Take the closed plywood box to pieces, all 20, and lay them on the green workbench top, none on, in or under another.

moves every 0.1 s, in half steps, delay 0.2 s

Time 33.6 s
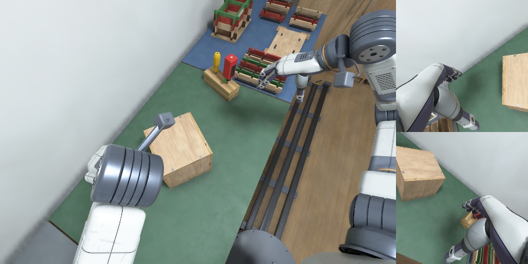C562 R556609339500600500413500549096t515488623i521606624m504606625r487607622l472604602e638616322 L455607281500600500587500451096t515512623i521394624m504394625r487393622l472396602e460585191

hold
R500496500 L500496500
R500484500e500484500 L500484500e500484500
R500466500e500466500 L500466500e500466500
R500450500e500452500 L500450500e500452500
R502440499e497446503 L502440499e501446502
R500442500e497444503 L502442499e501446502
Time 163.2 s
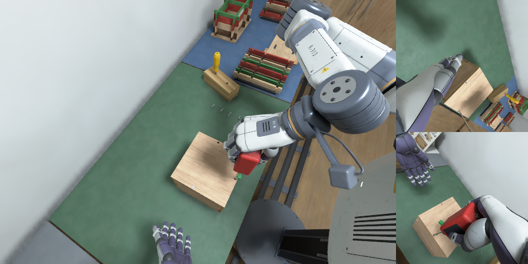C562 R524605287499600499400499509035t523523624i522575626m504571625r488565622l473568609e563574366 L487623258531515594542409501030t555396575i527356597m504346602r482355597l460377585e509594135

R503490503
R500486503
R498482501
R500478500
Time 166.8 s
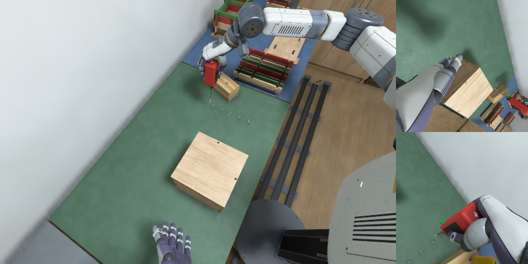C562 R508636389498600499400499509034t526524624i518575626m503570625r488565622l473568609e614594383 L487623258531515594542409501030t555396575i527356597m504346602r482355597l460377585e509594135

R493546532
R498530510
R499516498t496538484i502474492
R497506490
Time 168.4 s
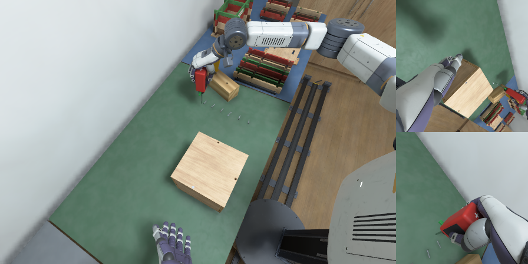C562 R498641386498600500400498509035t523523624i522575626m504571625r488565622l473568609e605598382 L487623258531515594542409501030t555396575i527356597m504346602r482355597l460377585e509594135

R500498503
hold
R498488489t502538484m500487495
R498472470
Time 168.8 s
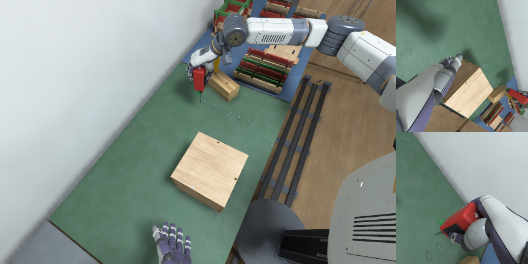C562 R498640385498600500400498509035t524523624i522575626m504571625r488565622l473568609e605597382 L487623258531515594542409501030t555396575i527356597m504346602r482355597l460377585e509594135

R496450446
R497432426499500498500
R495418412
R494414407
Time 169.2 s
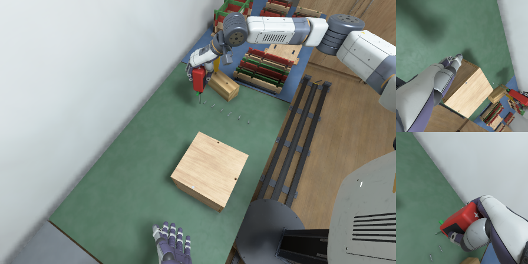C562 R497634378498600500400498509034t525523624i522575626m503570625r488565622l473568609e604595382 L487623258531515594541409501030t555396575i527356597m504346602r482355597l460377585e509594135

R493414406
R492412404e454466495
R493416406e452464494
R493418403499500498500e443462489
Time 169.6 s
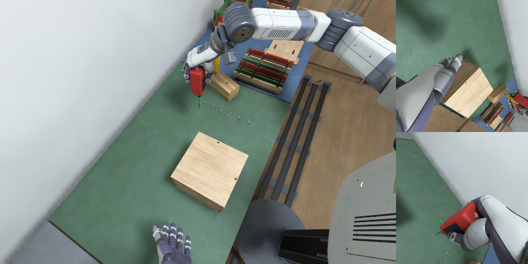C562 R496618361498600499400498510034t525523624i522575626m503570625r488565622l473568609e597590382 L487623258531515594542409501030t555396575i527356597m504346602r482355597l460377585e509594135

R492430396e440468486
R492448386e431470478
R491472379
R491486376
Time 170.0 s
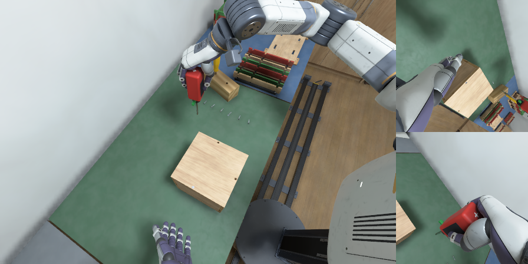C562 R495604342499600499400499510034t525523624i522575626m503570625r488565622l473568609e586583379 L487623258531515594542409501030t555396575i527356597m504346602r482355597l460377585e509594135

R492498375
R491498373t502538484i498473492
R491498373e417484450
R491498373e416484443
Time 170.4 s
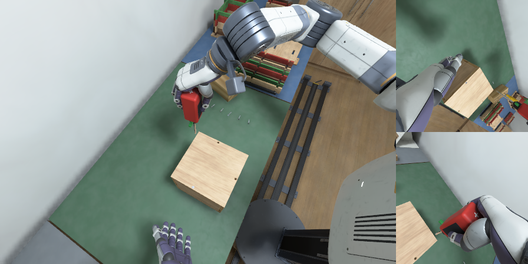C562 R493602319499600499400499510034t525523624i522575626m503570625r488565622l473568609e572582372 L487623258531515594542409501030t555396575i527356597m504346602r482355597l460377585e509593135

R491498376e421484439
R492498380t497538485m501491497e424486433
R493504397e438490440
R496514427e457500456
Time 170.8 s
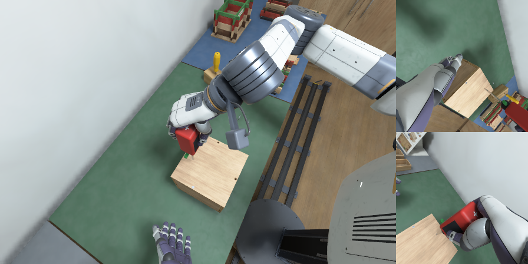C562 R491602295499600499400499510033t529524624i519575626m503568624r488565622l473568609e556578360 L487623258531515594542409501030t555396575i527356597m504346602r482355597l460377585e509594135

R497516460e479506476
Re492504491
R502502499t496537484
hold
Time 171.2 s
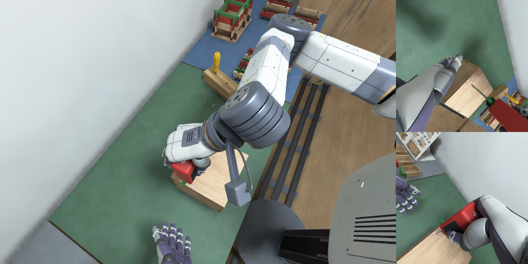C562 R490605282499600499400499510033t529524624i519575626m503569625r488565622l473568609e550579354 L487624258531515594542409501030t555396575i527356597m504346602r482355597l460377585e509594135

hold
Rt496538484m501490496
hold
R503500497
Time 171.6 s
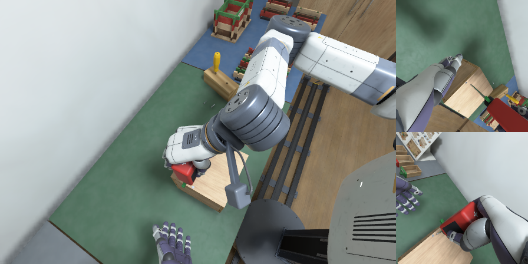C562 R490605282499600499400499510033t528524624i519575626m503569625r488565622l473568609e550579354 L487623258531515594542409501030t555396575i527356597m504346602r482355597l460377585e509594135

R506504492
R508508488t496538484
R506510489
R503508495
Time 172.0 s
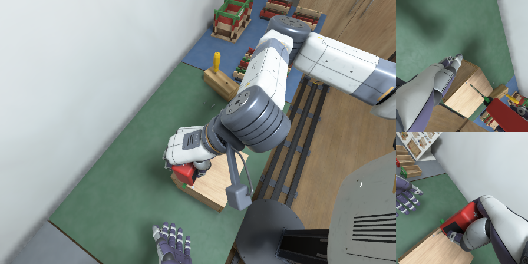C562 R491606281499600499400499510033t527524624i519575626m503569625r488565622l473568609e550579353 L487623258531515594542409501030t555396575i527356597m504346602r482355597l460377585e509594135

R502508499
R500506500
R500508500
R500510500
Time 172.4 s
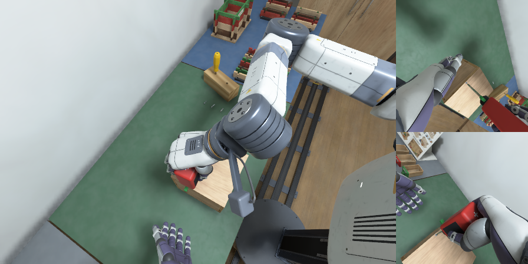C562 R492608280499600499400499510034t526524624i519575626m503570625r488565622l473568609e549580353 L487623258531515594541409501030t555396575i527356597m504346602r482355597l460377585e509594135

R502514499t496538485
R503518500
R501524502
R500528503
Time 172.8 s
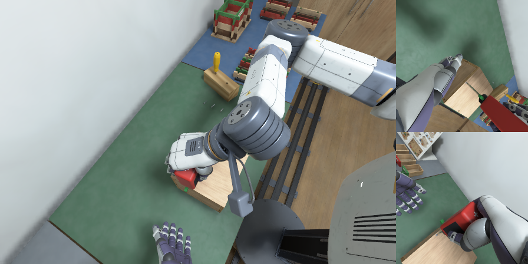C562 R492609280498600499400498510034t526524624i519575626m503570624r488565622l473568609e550581353 L487623258531515594542409501030t555396575i527356597m504346602r482355597l460377585e509594135

R497532503
R498530501t491537485m502492498
hold
hold
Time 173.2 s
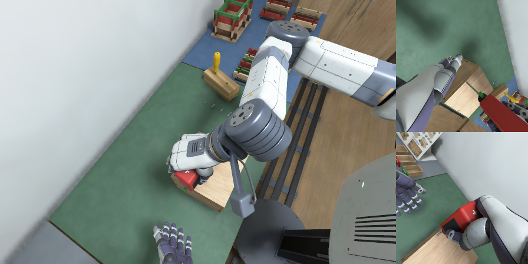C562 R492609280497600498401497511030t533525623i517574625m503566623r488565622l473568609e550582353 L487623258531515594542409501030t555396575i527356597m504346602r482355597l460377585e509594135

hold
R498528504
hold
R498526504
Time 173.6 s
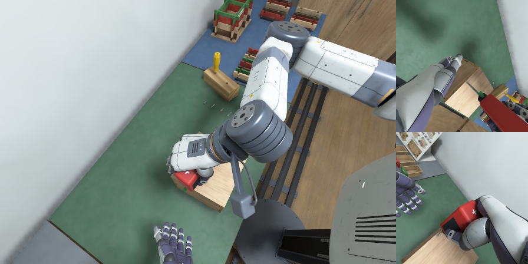C562 R492609280497600498401497511031t533525623i518574625m504566623r488565622l473568609e550582353 L488623258531515594542409501030t555396575i527356597m504346602r482355597l460377585e509594135

hold
hold
R498526501
hold
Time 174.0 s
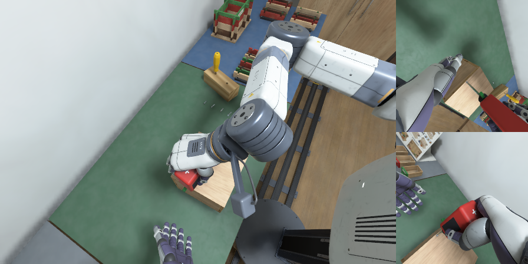C562 R492609280497600498401497510031t533525623i518574625m504566623r488565622l473568609e550582353 L487623258531515594542409501030t555396575i527356597m504346602r482355597l460377585e509594135

hold
hold
hold
R498530504
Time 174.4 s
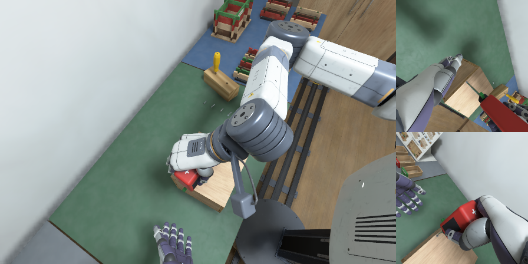C562 R492608280497600498401497510031t533525623i518574625m504566623r488565622l473568609e550581353 L487623258531515594542409501030t555396575i527356597m504346602r482355597l460377585e509594135

hold
R498530504
R498526504
hold
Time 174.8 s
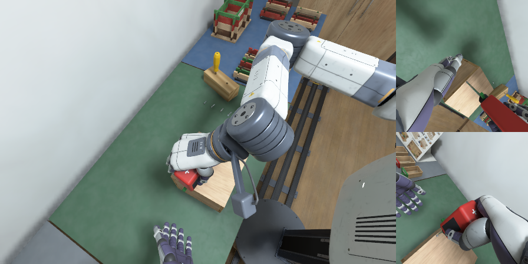C562 R492608280497600498401497510031t533525623i518574625m504566623r488565622l473568609e550581353 L488623258531515594542409501030t555396575i527356597m504346602r482355597l460377585e509594135

R497526503
hold
R500526503
R500526503
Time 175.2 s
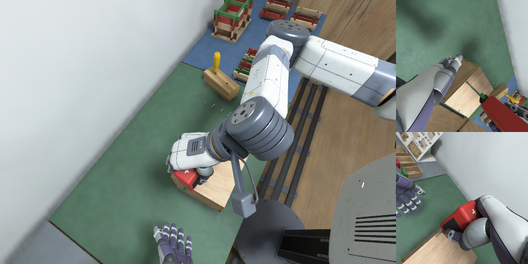C562 R492608280497600498401497510031t533525623i518574625m504566623r488565622l473568609e550581353 L487623258531515594542409501030t555396575i527356597m504346602r482355597l460377585e509594135

R498526504
R498524504
hold
hold
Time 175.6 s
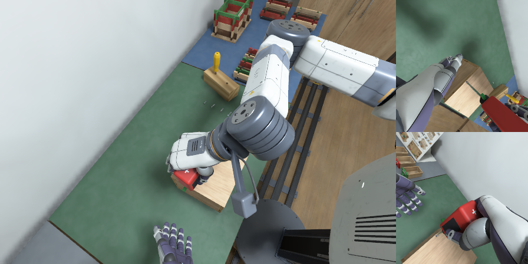C562 R492607280497600498401497510031t533525623i518574625m504567623r488565622l473568609e550581353 L487623258531515594542409501030t555396575i527356597m504346602r482355597l460377585e509594135

R500524503
hold
R498524501
hold
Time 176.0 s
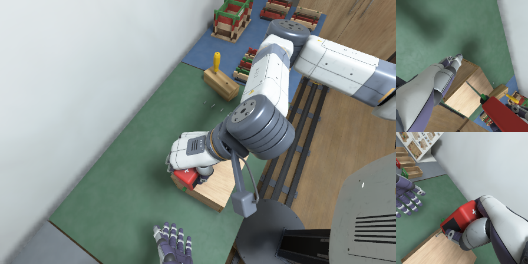C562 R492607280497600498401497510031t533525623i518574625m504567624r488565622l473568609e550581353 L487623258531515594542409501030t555396575i527356597m504346602r482355597l460377585e509594135

R498524504
R498524504
R498524504
R500524503
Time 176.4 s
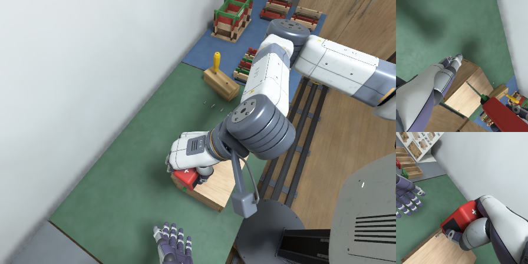C562 R492606280497600498401497510031t532525623i518574625m504567624r488565622l473568609e550580353 L487623258531515594542409501030t555396575i527356597m504346602r482355597l460377585e509594135

R500524503
hold
hold
hold
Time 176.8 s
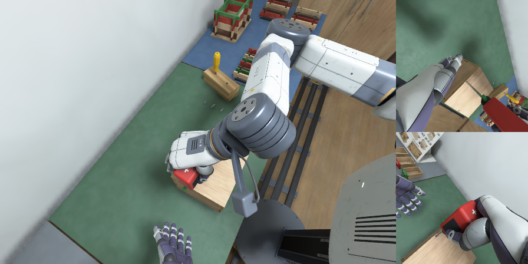C562 R492606280497600498401497510031t532525623i518574625m504567624r488565622l473568609e550580353 L487623258531515594542409501030t555396575i527356597m504346602r482355597l460377585e509594135

R500522503
R500516503
R500506503
R497502503
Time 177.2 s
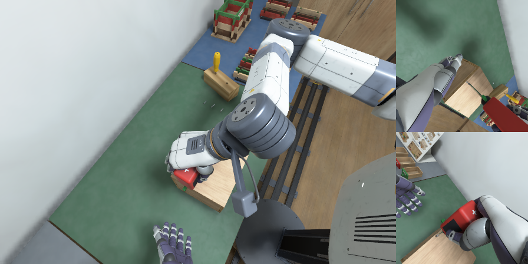C562 R492606280497600498401497510032t530524623i518575625m504568624r488565622l473568609e550580353 L487623258531515594542409501030t555396575i527356597m504346602r482355597l460377585e509594135

R497500503
R497498500
R500498497
R502498496
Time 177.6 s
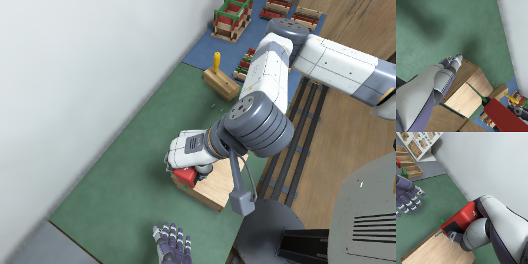C562 R491606280499600499400499510034t526524624i519575625m504570625r488565622l473568609e549580353 L487623258531515594541409501030t555396575i527356597m504346602r482355597l460377585e509594135

R506498498t498538484i501474493m501488496
R506496500
R504496505t500538484
R498496504
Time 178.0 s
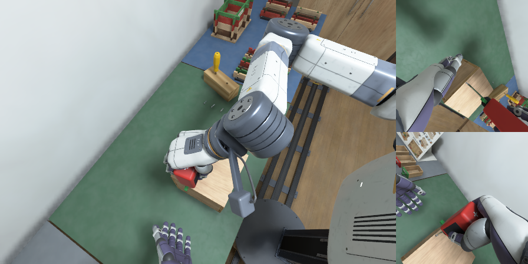C562 R492605280499600499400499510034t524524624i520575626m504571625r488565622l473568609e549579353 L487623258531515594542409501030t555396575i527356597m504346602r482355597l460377585e509594135

R497496503e503492503
R494496500t501538484i499473492m500487495
R496494495
R500494494
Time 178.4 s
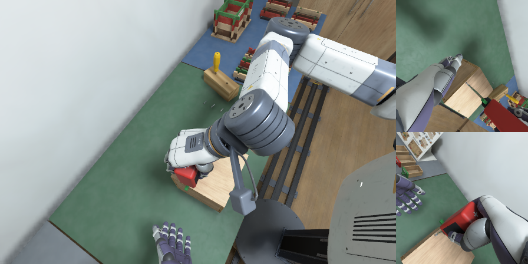C562 R492605281499600499400499509034t525524624i520575626m504571625r488565622l473568609e549578353 L487623258531515594541409501030t555396575i527356597m504346602r482355597l460377585e509594135

R505496496
R504496499
R503492503
R500488503
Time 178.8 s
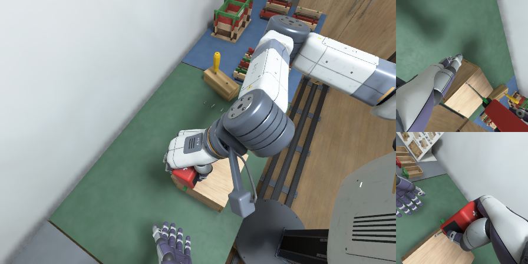C562 R492604280499600499400499510033t528524624i518575625m503569624r488565622l473568609e549578352 L487623258531515594541409501030t555396575i527356597m504346602r482355597l460377585e509594135

R500482503
R500480500
R502478499
R508478506
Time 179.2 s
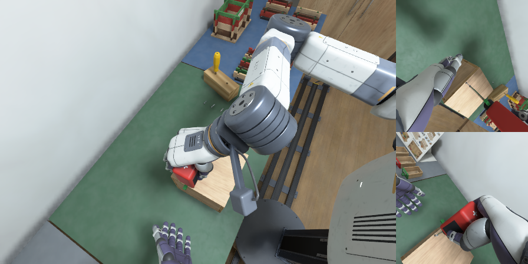C562 R492602280499600499400499510033t528524624i518575625m503569624r488565622l473568609e549577352 L487623258531515594542409501030t555396575i527356597m504346602r482355597l460377585e509594135

R517478514
R519484516t499537484i502474493m501490497
hold
hold
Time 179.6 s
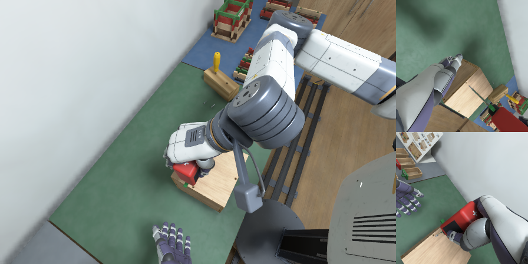C562 R493598282499600499400499510033t528524624i518575625m503569624r488565622l473568609e551575354 L487623258531515594541409501030t555396575i527356597m504346602r482355597l460377585e509594135

R500498500
hold
R501498507
R502498530
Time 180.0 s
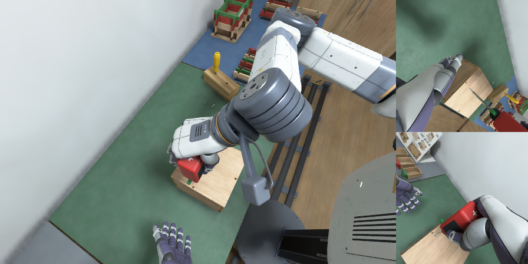C562 R494598282499600499400499510033t530524624i520575626m503569625r488565622l473568609e551575354 L487623258531515594541409501030t555396575i527356597m504346602r482355597l460377585e509594135

R501496560
R501496594
R503494614 L501500502
R504496624e584512570
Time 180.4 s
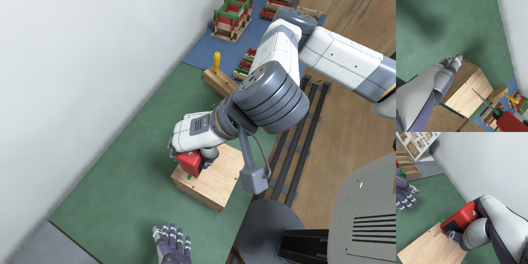C562 R494598292499600499400499510033t530524623i520575626m503569625r488565622l473568609e556577360 L487623258531515594541409501030t555396575i527356597m504346602r482355597l460377585e509594135

R503496626
R502494625498500501500
R502492625
R502496625
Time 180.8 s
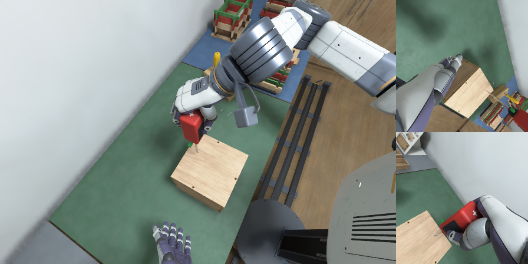C562 R495597316499600499400499510033t530524623i520575626m503569625r488565622l473568609e572579372 L487623258531515594541409501030t555396575i527356597m504346602r482355597l460377585e509594135

R502500625
R502514619
R503530616e565516523
R502552609
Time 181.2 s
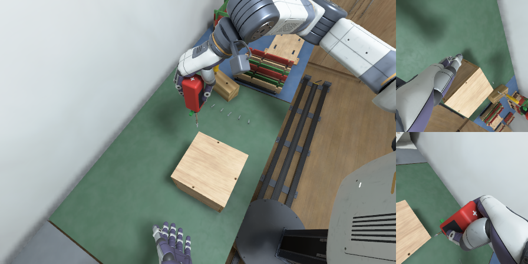C562 R495597337499600498400499509033t530524623i520575626m503569625r488565622l473568609e585583379 L487623258531515594542409501030t555396575i527356597m504346602r482355597l460377585e509594135

R502564607
R502572601
R502574601498500501500t499537485m501489496
R503574598
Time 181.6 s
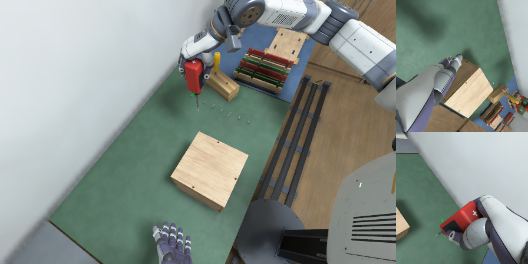C562 R495609360499600498400499509033t530524623i520575626m503569625r488565622l473568609e596588381 L487623258531515594542409501030t555396575i527356597m504346602r482355597l460377585e509594135

R502574601
R502572601
R502572601
R503572598e503516497
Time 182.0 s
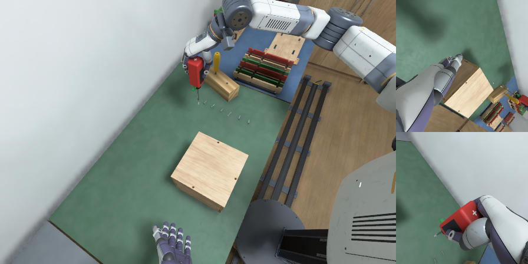C562 R496622377498600497400499509032t532524623i520575626m504568624r488565622l473568609e601593382 L487623258531515594542409501030t555396575i527356597m504346602r482355597l460377585e509594135

R503570598
R501568594
R501566581498500501500
R500556552
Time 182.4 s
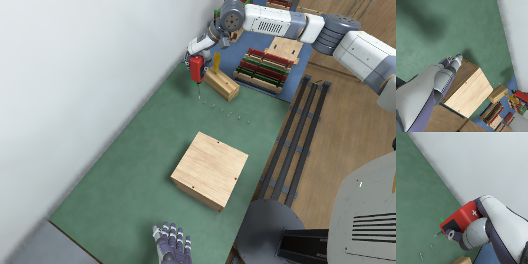C562 R496636396498600497400499509032t532524623i520575626m504568624r488565622l473568609e601597381 L487623258531515594542409501030t555396575i527356597m504346602r482355597l460377585e509594135

R501546526
R501528507
R499514498
R497504490
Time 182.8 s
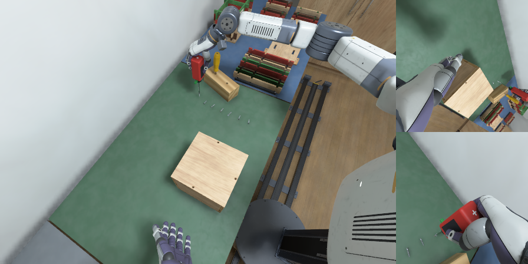C562 R496648405498600496400499509032t532524623i520575626m504568624r488565622l473568609e598601380 L487623258531515594541409501030t555396575i527356597m504346602r482355597l460377585e509594135

R491500481
R488500476t496536485i500473492
R485500473
R482500470
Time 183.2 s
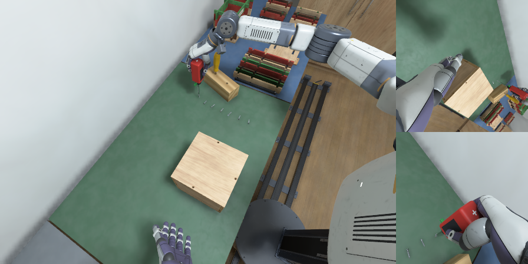C562 R495648403498600497400498509032t532524623i519575626m504568624r488565622l473568609e598601379 L487623258531515594542409501030t555396575i527356597m504346602r482355597l460377585e509594135

R484500469
R481494469t495537485i501475493
R481480469
R479456463
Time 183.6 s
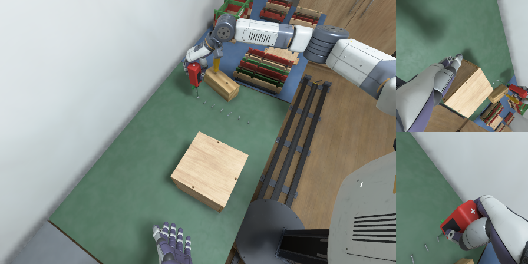C562 R492648398498600497400499509032t532524623i518574625m504567624r488565622l473568609e596602379 L487623258531515594541409501030t555396575i527356597m504346602r482355597l460377585e509594135

R480442462e487474503
R486454472
Rt494536485
hold
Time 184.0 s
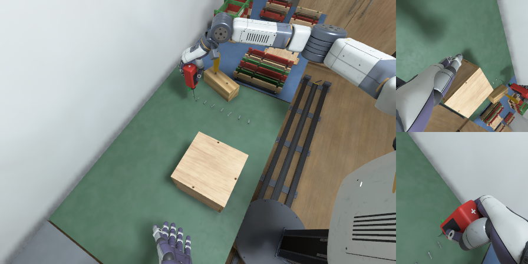C562 R488641391498600497400498509031t532525623i517574625m503567624r488565622l473568609e594598379 L487623258531515594542409501030t555396575i527356597m504346602r482355597l460377585e509594135

hold
hold
R518484508498504501500
R537470518498508501500
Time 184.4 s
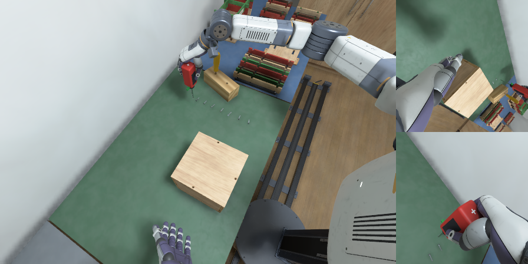C562 R488640391498600496400498509031t532525623i517574625m503567624r488565622l473568609e594598379 L487623258531515594542409501030t555396575i527356597m504346602r482355597l460377585e509594135

R561454534497514503500t493536485
R576450543497518503500
R593458552494522502500
R599472554494522502500
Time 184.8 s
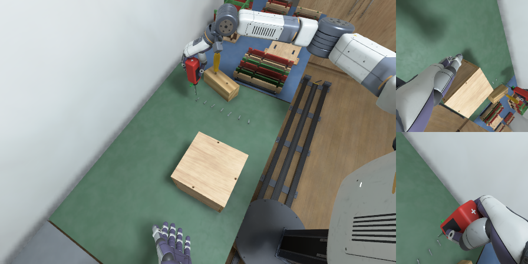C562 R495635395497600495401497515032t531525623i517574625m503568624r488565622l473568609e604596382 L487623258531515594541409501030t555396575i527356597m504346602r482355597l460377585e509594135

R604486556495524504500
R604494556497524503500
R597500554497520503500
R587506549496516501500
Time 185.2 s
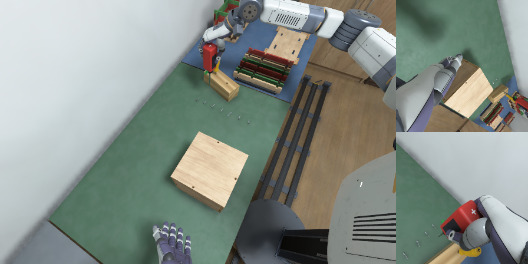C562 R514630405494600493405496530032t531525623i517574625m503568624r488565622l473568609e622593383 L487623258531515594541409501030t555396575i527356597m504346602r482355597l460377585e509594135

R567512538
R546514526498506501500
R525510513500502500500
hold
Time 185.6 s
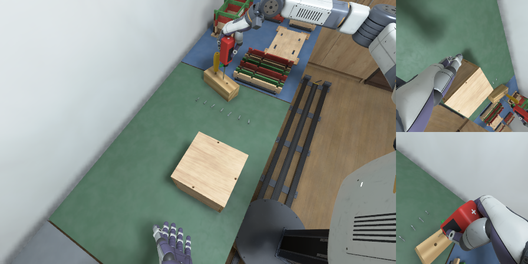C562 R529632414492599492408496539032t530525623i517574625m503568624r488565622l473568609e634590381 L487623258531515594542409501030t555396575i527356597m504346602r482355597l460377585e509594135

hold
R499498498t493536485i503474493m501490496
hold
hold
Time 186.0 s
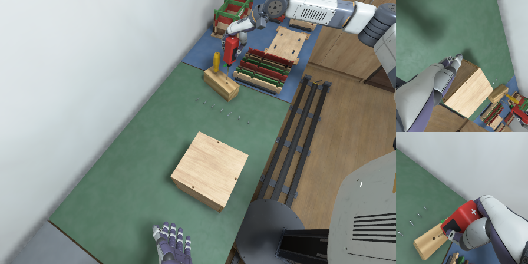C562 R531633415492599492408496540032t530524623i517574625m503568624r488565622l473568609e635590381 L487623258531515594542409501030t555396575i527356597m504346602r482355597l460377585e509594135

R503504492
R505510488
R507516483
R505516488t497537485
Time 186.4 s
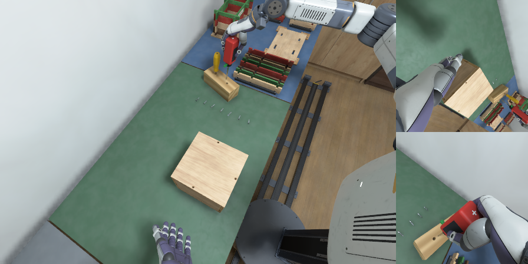C562 R531634414492599492408496540033t527524624i520575626m504569624r488565622l473568609e635590381 L487623258531515594542409501030t555396575i527356597m504346602r482355597l460377585e509594135

R505518493
R502520499
R500526500
R500536500t498537485
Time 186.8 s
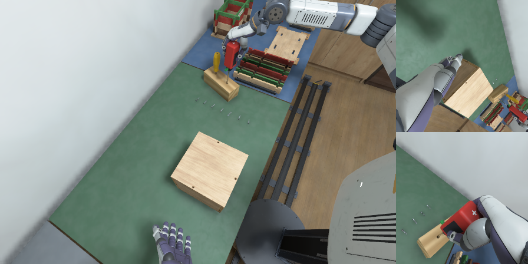C562 R532637412492599492408496540033t527524624i520575626m504569624r488565622l473568609e636590381 L487623258531515594542409501030t555396575i527356597m504346602r482355597l460377585e509594135

R502546499e496504501
R500552500
R500552500
R500546500
